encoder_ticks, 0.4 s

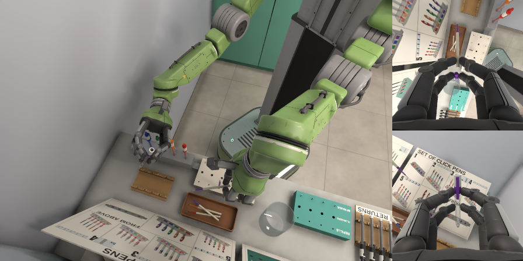R joints -7 -1 42 40 115 -47 -29, 685 36 216, 70 72 3, 64 -64 43, 7, tips 19 -11 146, 18 12 146, -18 11 146, -18 -11 146. L joints 10 0 76 41 68 -145 99, 565 246 246, 12 -14 -98, -68 -73 2, 2, tips 19 9 147, 18 -9 147, -18 -14 150, -18 10 149. Torso joints 755. Base. Camera 745 354 833, -29 -42 -86, -80 59 -2
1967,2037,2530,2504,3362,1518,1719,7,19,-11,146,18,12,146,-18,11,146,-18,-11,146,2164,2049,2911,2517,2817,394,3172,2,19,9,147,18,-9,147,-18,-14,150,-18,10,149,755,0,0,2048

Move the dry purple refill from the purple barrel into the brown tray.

2094,1907,2669,2513,3305,1514,2040,0,18,4,139,16,-10,135,-20,-11,135,-20,10,135,2236,2051,2659,2650,2748,668,2820,0,19,4,145,18,-1,144,-18,1,144,-18,-1,144,756,0,0,2048
